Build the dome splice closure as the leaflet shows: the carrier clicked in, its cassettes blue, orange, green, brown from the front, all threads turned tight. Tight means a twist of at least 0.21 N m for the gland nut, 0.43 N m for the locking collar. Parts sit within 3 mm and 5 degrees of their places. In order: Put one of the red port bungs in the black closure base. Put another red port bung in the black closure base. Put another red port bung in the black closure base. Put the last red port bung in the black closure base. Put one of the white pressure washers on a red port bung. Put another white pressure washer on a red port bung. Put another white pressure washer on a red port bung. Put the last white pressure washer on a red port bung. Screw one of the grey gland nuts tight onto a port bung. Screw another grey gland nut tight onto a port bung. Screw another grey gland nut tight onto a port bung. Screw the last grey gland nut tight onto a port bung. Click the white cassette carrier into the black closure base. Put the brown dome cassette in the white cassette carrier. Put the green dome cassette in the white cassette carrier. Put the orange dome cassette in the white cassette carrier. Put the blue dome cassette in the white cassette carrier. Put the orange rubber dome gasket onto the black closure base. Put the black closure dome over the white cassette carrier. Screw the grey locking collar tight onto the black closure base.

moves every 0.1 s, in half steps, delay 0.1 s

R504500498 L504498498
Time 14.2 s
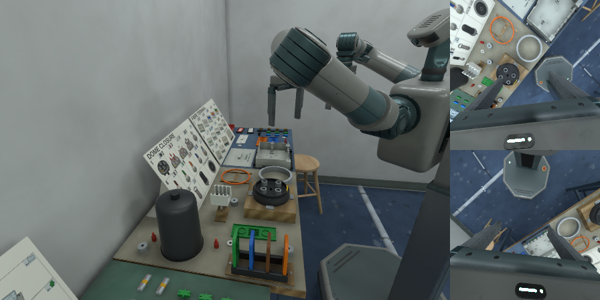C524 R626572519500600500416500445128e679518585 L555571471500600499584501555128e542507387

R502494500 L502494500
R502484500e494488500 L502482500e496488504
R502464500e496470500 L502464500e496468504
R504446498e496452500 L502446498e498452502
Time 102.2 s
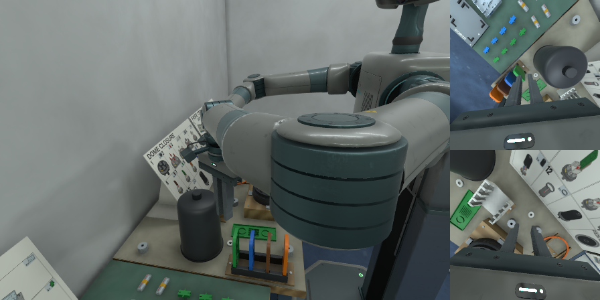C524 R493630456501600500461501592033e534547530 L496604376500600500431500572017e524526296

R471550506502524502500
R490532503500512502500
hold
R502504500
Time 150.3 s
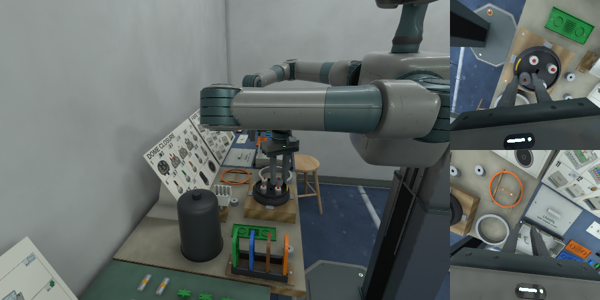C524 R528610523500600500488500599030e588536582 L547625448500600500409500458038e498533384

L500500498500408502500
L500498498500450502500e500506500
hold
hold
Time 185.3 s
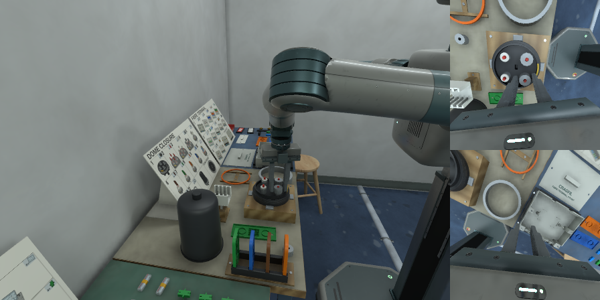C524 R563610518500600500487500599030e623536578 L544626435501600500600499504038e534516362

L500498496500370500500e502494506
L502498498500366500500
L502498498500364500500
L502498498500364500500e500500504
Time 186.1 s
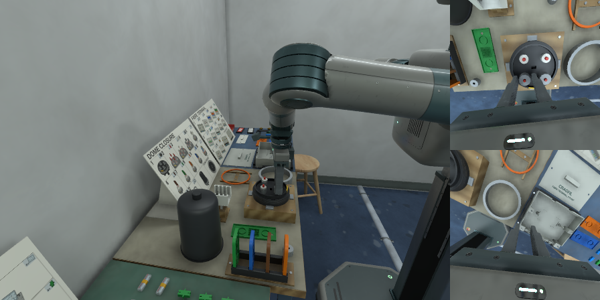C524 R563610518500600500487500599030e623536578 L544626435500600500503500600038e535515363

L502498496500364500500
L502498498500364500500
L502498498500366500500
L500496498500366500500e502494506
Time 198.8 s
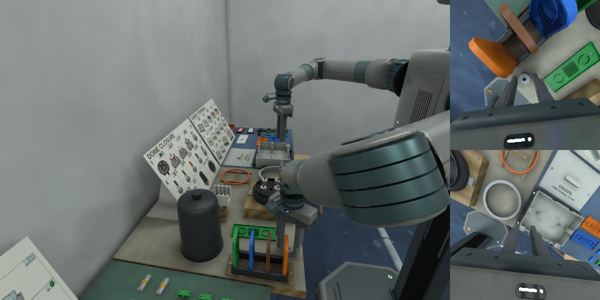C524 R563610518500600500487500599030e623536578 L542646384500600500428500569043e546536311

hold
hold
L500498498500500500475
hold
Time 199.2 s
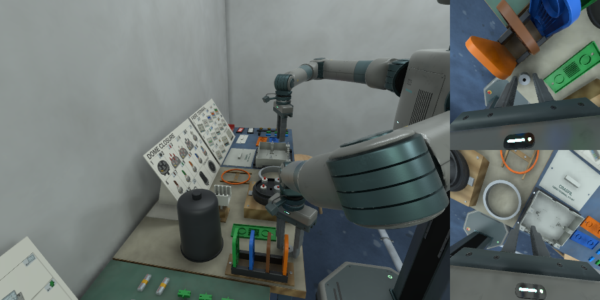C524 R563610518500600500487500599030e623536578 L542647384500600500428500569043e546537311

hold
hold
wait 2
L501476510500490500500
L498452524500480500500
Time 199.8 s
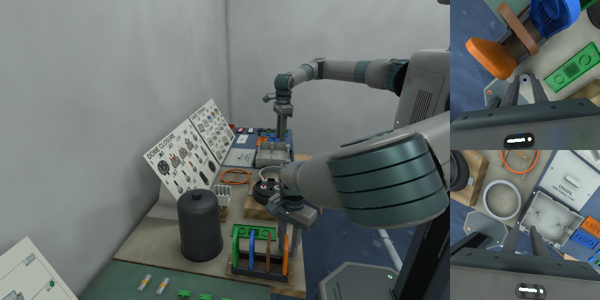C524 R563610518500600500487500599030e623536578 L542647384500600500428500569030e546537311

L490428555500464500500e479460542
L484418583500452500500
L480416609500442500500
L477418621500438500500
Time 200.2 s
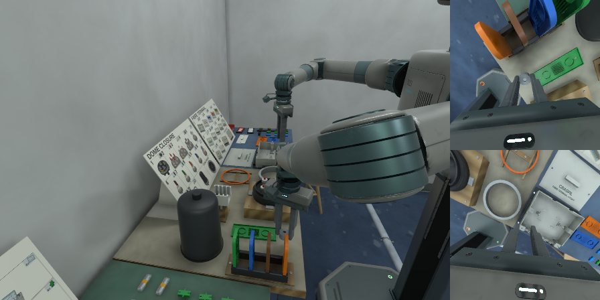C524 R563610518500600500487500599030e623536578 L540636394500600500415500552030e543532316

L476424625500438500500
L474428626500438500500e467466616
L474434628500438502500
L474440630500440502500
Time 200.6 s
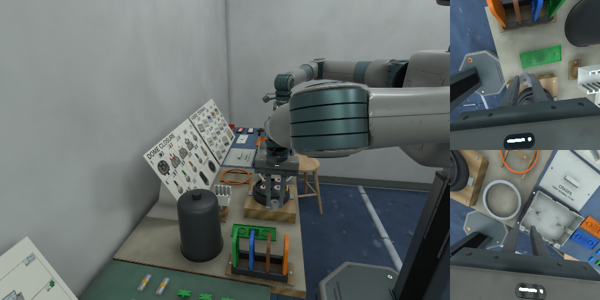C524 R563610518500600500487500599030e623536578 L536623414501600500402501518030e537526333

L477456623500444502500
L480470609502450500500
L486498575502462500500
L493518542502476500500
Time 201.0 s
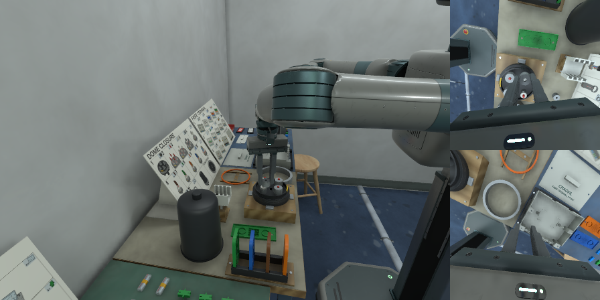C524 R563610518500600500487500599030e623536578 L531616435501600499401500486030e534522353

L499522516502488502500
hold
hold
hold
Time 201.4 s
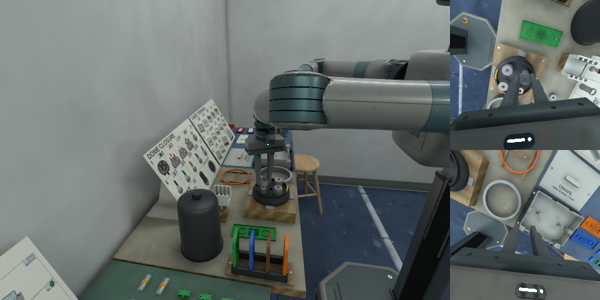C524 R563610518500600500487500599030e623536578 L531619439500600500402500478030e533524358

hold
L500506498
L498512496
L498518496
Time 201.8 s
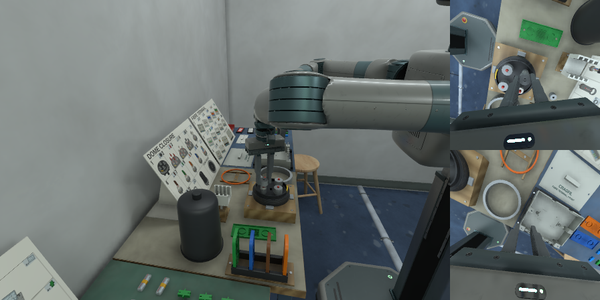C524 R563610518500600500487500599030e623536578 L531620439500600500402500479030e533525359

L500520496
L502516498
L502512498
L500512500
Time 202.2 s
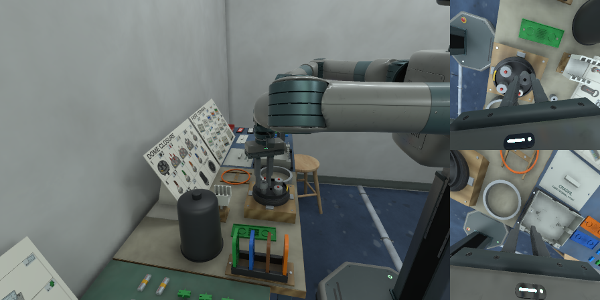C524 R563609518500600500487500599030e623536578 L530622438500600500402500479030e533527359

hold
L498512500
L498508498
L500500494
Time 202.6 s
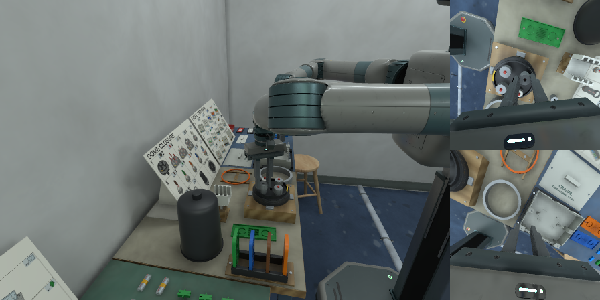C524 R563610518500600500487500599030e623536578 L530624439500600500402500479030e533528359

hold
L503500492
L504500494500500500500
Le500498502
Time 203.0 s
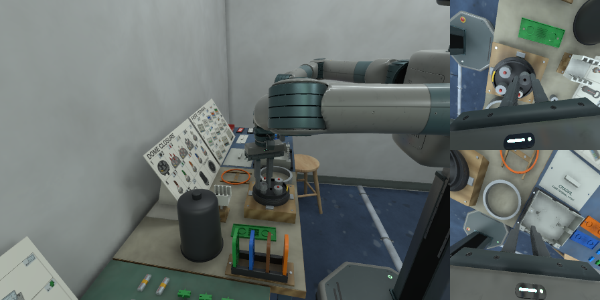C524 R563610518500600500487500599030e623536578 L530624438500600500402500479030e533528359

L504498500
hold
L502498502
L500498502
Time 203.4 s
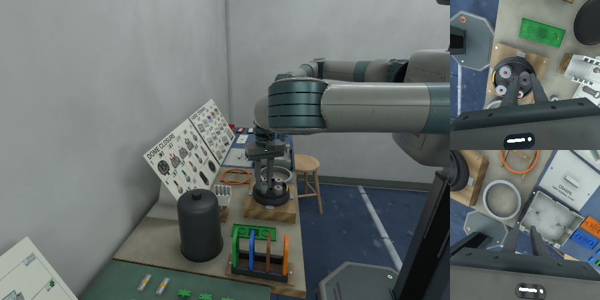C524 R563610518500600500487500599030e623536578 L531624439500600500402500478030e533527359

L498498500
L500500498
L500502496
hold
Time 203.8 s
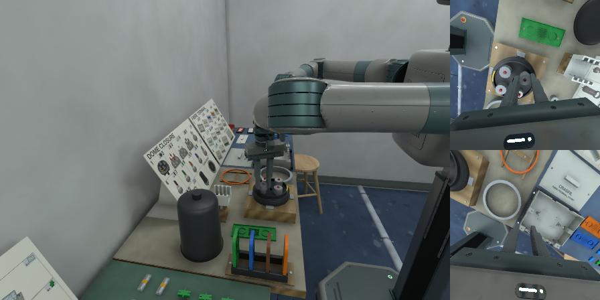C524 R563610518500600500487500599030e623536578 L530624439500600500402500478030e533527359

hold
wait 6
L500500496
L500502496500508500500
L500504496500544500500
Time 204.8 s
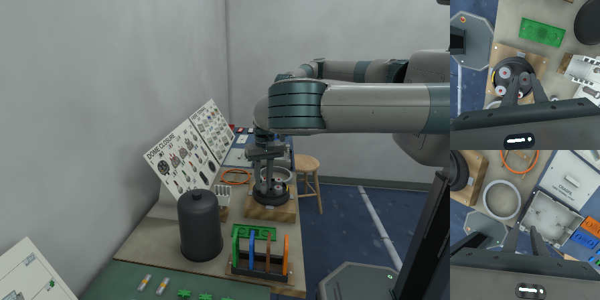C524 R563610518500600500487500599030e623536578 L530625438500600500402500479030e533528359

L500502498500588500500
L500500498500622500500e500502502
L500500498500636500500
L498500498500640500500
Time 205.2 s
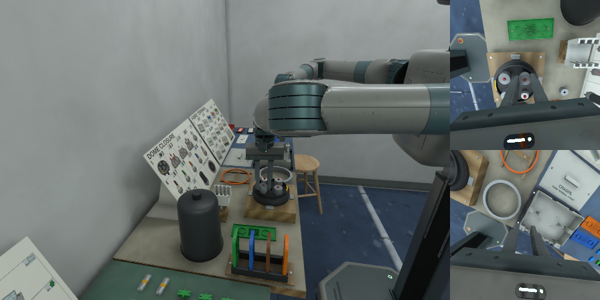C524 R563610518500600500487500599030e623536578 L531625438500600500404500527030e533528359

L498500498500640500500
L498500498500640500500e500502504
L496500498500640500500
L496500500500640500500
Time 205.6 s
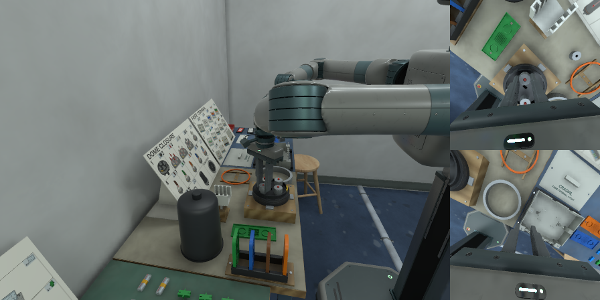C524 R563609518500600500487500599030e623536578 L531625438500600500453500588030e533528359

L496500500500640500500
L496500500500640502500
L496500502500640502500e500500502
L496500502502640502500
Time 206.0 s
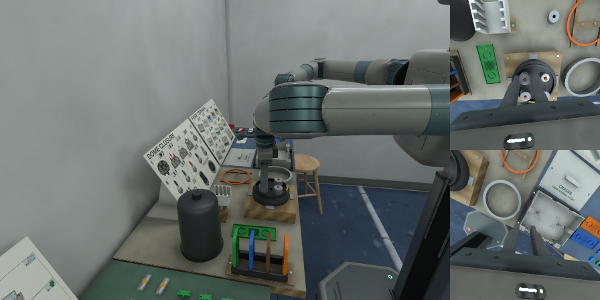C524 R563609518500600500487500599030e623536578 L531625438501600500531500595030e533529358

L496498502502640502500
L496498504502640502500
L498498504502632502500e500502504
L498498504502596502500
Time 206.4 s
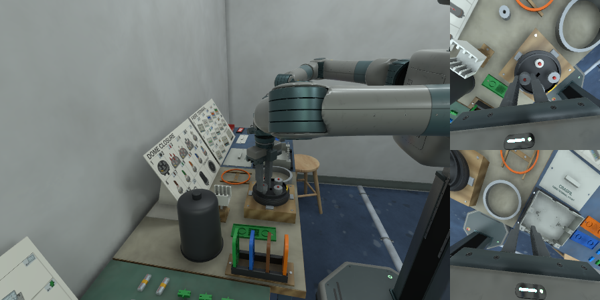C524 R563610518500600500487500599030e623536578 L531625437501600499590500544030e533529358

hold
hold
hold
hold
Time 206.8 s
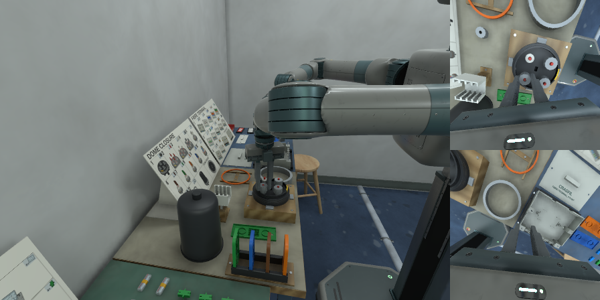C524 R563610518500600500487500599030e623536578 L531625438500600499599500514030e533529358

L502498498500500500500
hold
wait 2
L502498498
hold
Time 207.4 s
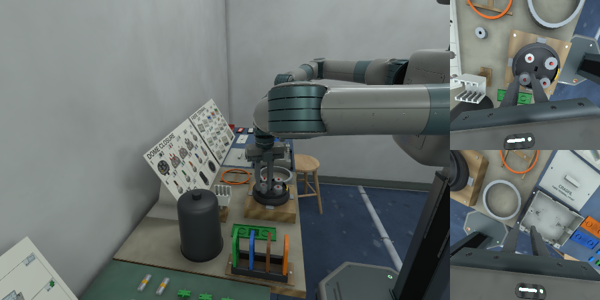C524 R563610518500600500487500599030e623536578 L531625437500600499599500513030e533529358

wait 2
L502498498500500500510
L500498500500498500508
L500498504502490500500
L500498502502454500500
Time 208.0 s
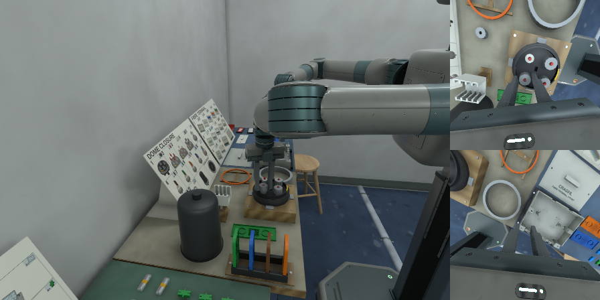C524 R563610518500600500487500599030e623536578 L530625438500600499599500514038e533529358

L500500500502412500500
L500500498500380500500
L502500498500368500500e500502504
L502498498500366500500
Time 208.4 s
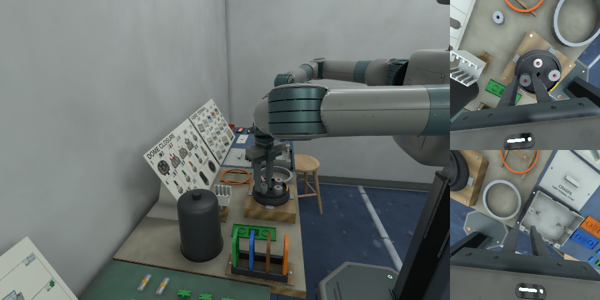C524 R563610518500600500487500599030e623536578 L530625438500600500581500559038e533529358

L502498498500366500500
L502498498500366500500
L502498496500366500500e500500500
L502498496500366500500
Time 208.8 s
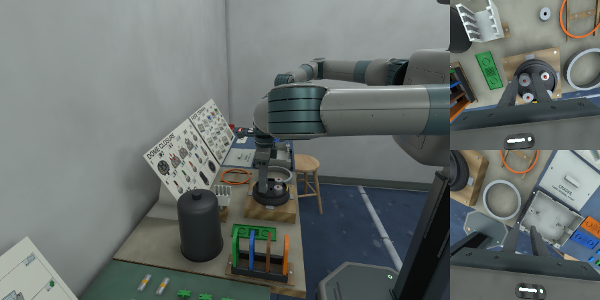C524 R563610518500600500487500599030e623536578 L530625438500600500516500599038e533529358

L502498496500366500500
L502498498502366500500
L502498498502366500500e500500500
L502500498502366500500
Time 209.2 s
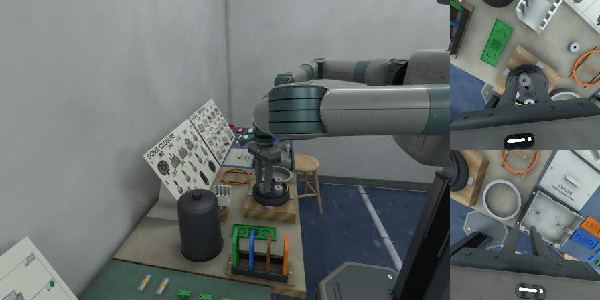C524 R563610518500600500487500599030e623536578 L530625438500600500442500582038e533529358

L500498498500366500500
L500498498500364500500
L500498498500364500500e500502502
L502500498500366500500
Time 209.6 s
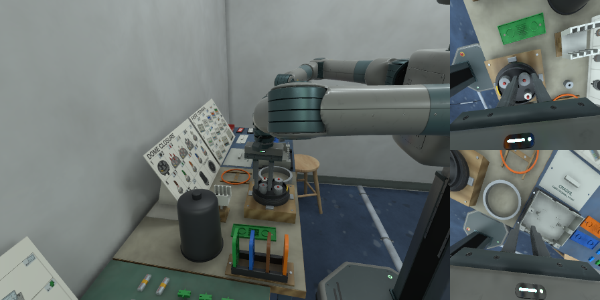C524 R563610518500600500487500599030e623536578 L530625438500600500402500517038e533529358

L502498496500366500500
L502498498500366500500e500498500
L502498498500366500500
L502498498500366500500
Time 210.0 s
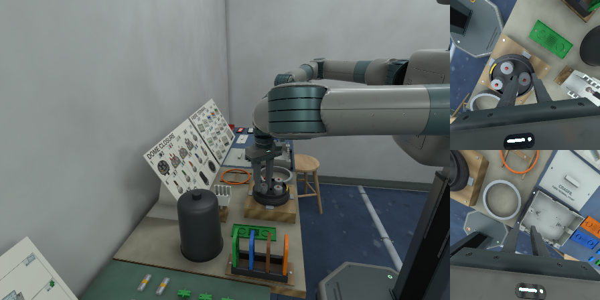C524 R563610518500600500487500599030e623536578 L530625438500600500418500443038e533529358

L502498498500366500500
L502498496500364502500
L502498496500364502500e500500500
L502498496500366500500
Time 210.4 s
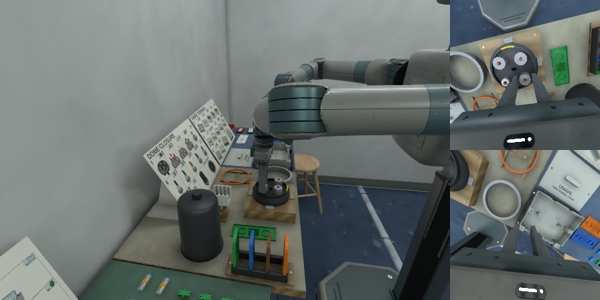C524 R563610518500600500487500599030e623536578 L530625438500600500492500400038e533529358

L500498498500366500500e500498502
L500498498500366500500
L500500498500372500500
L502500498500408500500
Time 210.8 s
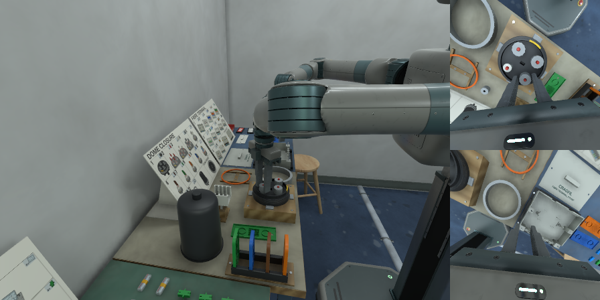C524 R563609518500600500487500599030e623536578 L530625438500600500556500417038e533529358

hold
hold
hold
hold
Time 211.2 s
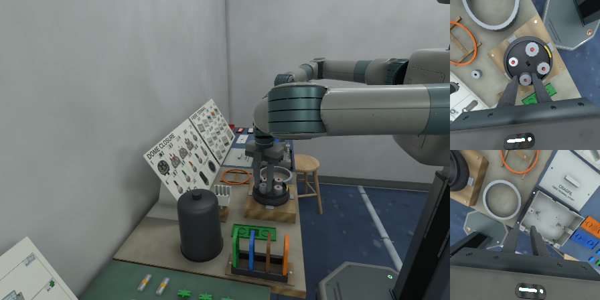C524 R563610518500600500487500599030e623536578 L530625438500600500579500438038e533529358

L502498498500502500481
L502498498500512500500
L500498498502548502500e500498502
L500498498500588500500
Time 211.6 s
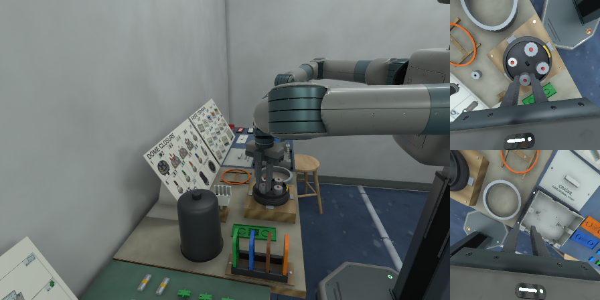C524 R563610518500600500487500599030e623536578 L530625438500600500576500436029e533529358

L500498498500618500500
L500498498500630500500
L500498498502634500500e500502500
L500498498502634500500
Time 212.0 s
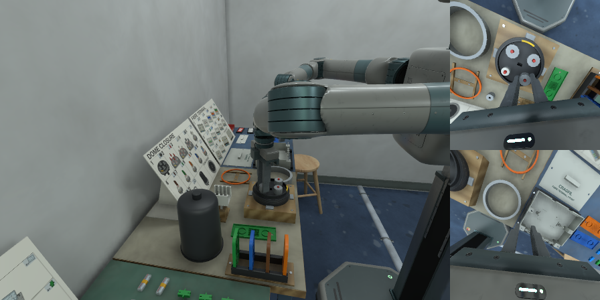C524 R563610518500600500487500599030e623535578 L530626438500600500522499402029e533529358

L500498498502634500500
L500498498500634500500
L500498498502636500500
L500498498502636500500e500502500
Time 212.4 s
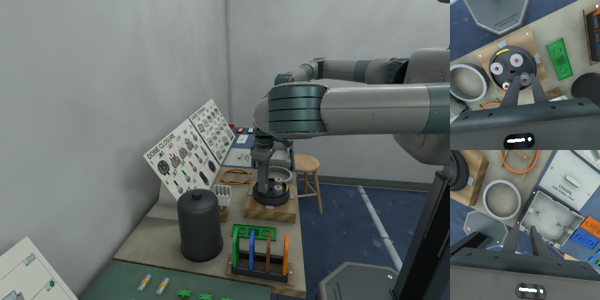C524 R563610518500600500487500599030e623535578 L530626438500600500439500421029e533529358

L500498498502636500500
L500498498500634500500
L500498498500634500500
L500498498500634500500e500504500
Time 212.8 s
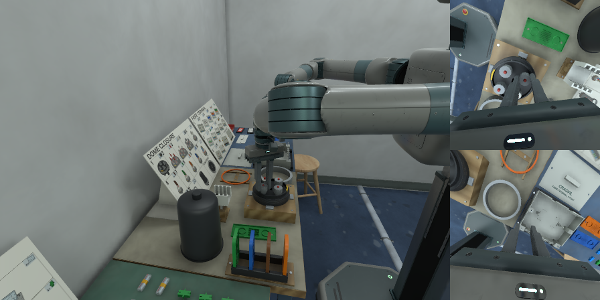C524 R563610518500600500487500599030e623535578 L530626438500600500402500478029e533529358

L500498496500634500500
L500498496500634500500
L500498496500634500500e500500500
L498498496500636500500
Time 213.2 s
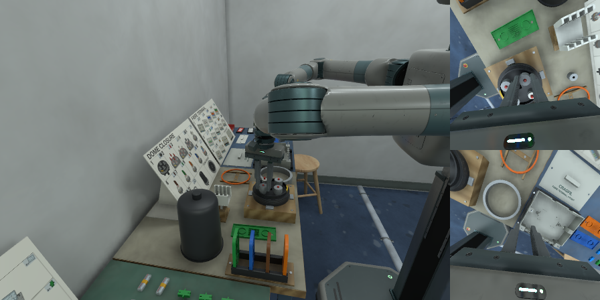C524 R563610518500600500487500599030e623536578 L531626438500600500415500553029e533529358

L498498498500636500500
L498498498500634500500
L498498498500634500500e500502504
L498498498500634500500
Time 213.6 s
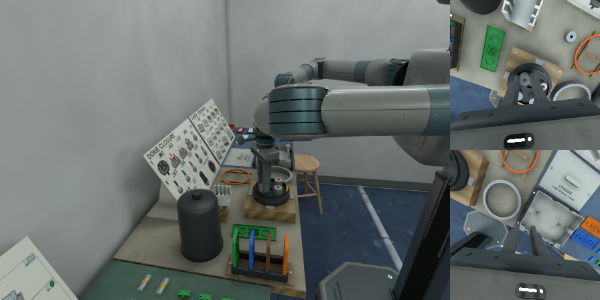C524 R563610518500600500487500599030e623536578 L531626438500600500486500599029e533530358

L498498498500634502500
L498498498500634502500
L498498498500634502500e500500502
L498498498500636502500
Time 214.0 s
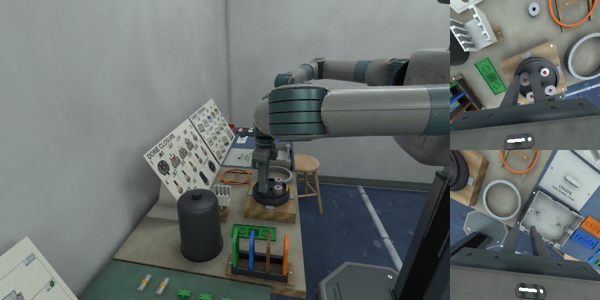C524 R563610518500600500487500599030e623536578 L531626438500600500552500585029e533530358

L498498498500636502500
L498498498500628502500
L498498498500590502500
L498498500500548502500
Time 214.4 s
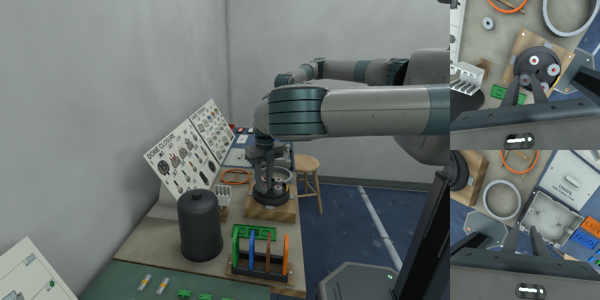C524 R563610518500600500487500599030e623535578 L531626438500600500597500526029e533530358

hold
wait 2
L502498498500500500500
hold
hold
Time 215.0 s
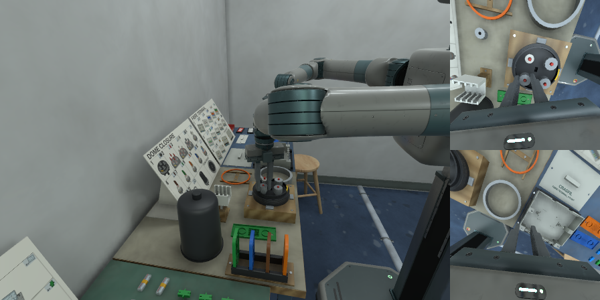C524 R563610518500600500487500599030e623535578 L530626438500600500599500513029e533530358

hold
L500498498500498500510
L500498500500488500509
L498498500500452502500
L498498500500412502500
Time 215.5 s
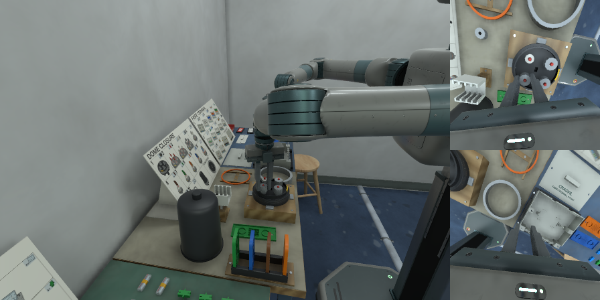C524 R563610518500600500487500599030e623535578 L531626438500600500599500514029e533530358

L498498500500380500500
L498498500500368500500e500502502
L502498498500364500500
L502496496500366502500
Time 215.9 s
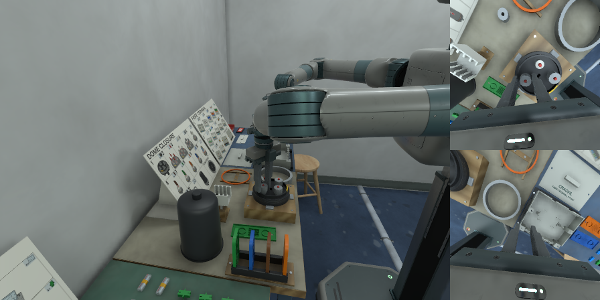C524 R563610518500600500487500599030e623535578 L530626438500600500575500566038e533531358

L504496496500366500500
L502498496500366500500
L502498498502364500500e500502500
L500498498500364500500
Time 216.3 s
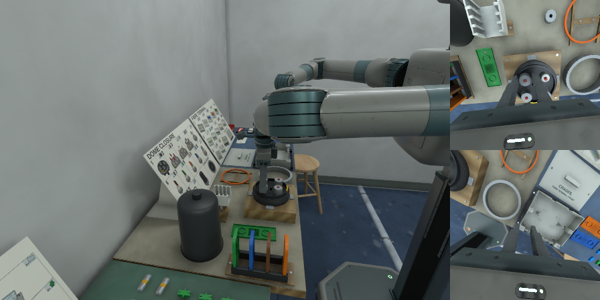C524 R563610518500600500487500599030e623535578 L530626438500600500507500600038e533531358

L502498498500366500500
L502498498500366500500
L502498498500366500500e500502502
L502498498500366500500
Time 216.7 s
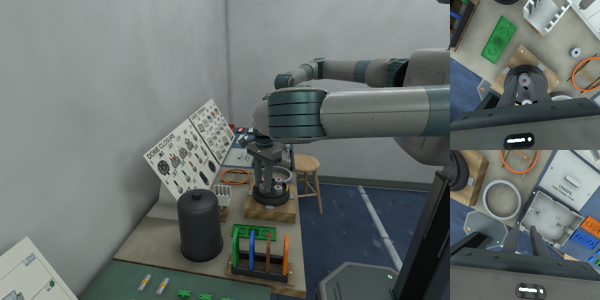C524 R563610518500600500487500599030e623535578 L530626438500600500435501576038e533531358

L502498498500366500500
L502498498500366502500
L502498498500364502500
L502498496502364502500e500502500
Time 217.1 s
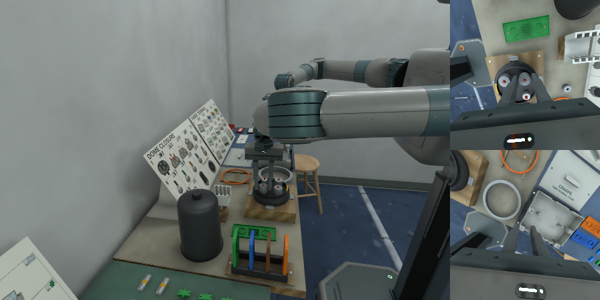C524 R563610518500600500487500599030e623535578 L530626438501600500400501508038e533531358

L502498496502364500500
L500498496502366500500
L500498498500366500500
L500498498500366500500e500504502
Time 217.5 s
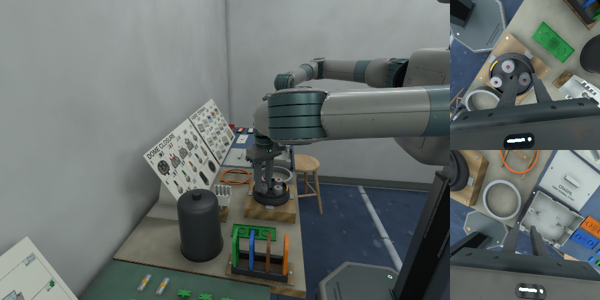C524 R563610518500600500487500599030e623535578 L530625438500600500424500435038e533531357

L502500498500366500500
L502498498500366500500
L502498498500366500500e500504502
L502498498500364500500
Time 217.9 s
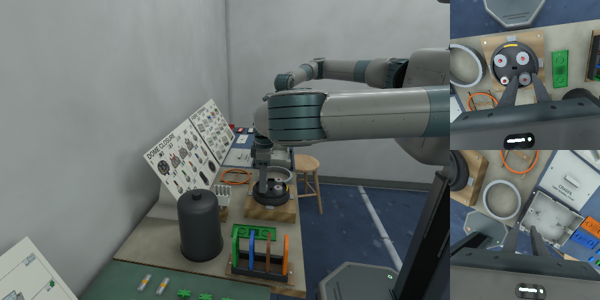C524 R563610518500600500487500599030e623535578 L530625438500600500491500400038e533532357

L502498498500364500500e500502502
L502498498500372500500
L502498498500410500500
L502498498500452500500
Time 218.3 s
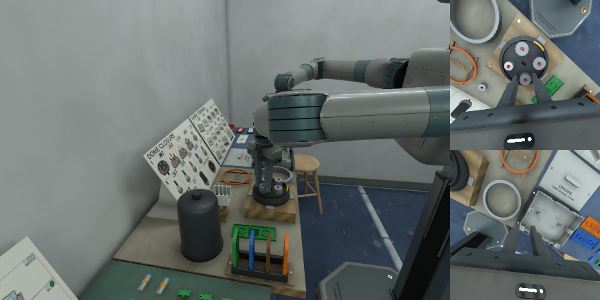C524 R563610518500600500487500599030e623535578 L530625438500600500564500423038e533532357

hold
hold
hold
L502498498500502500481
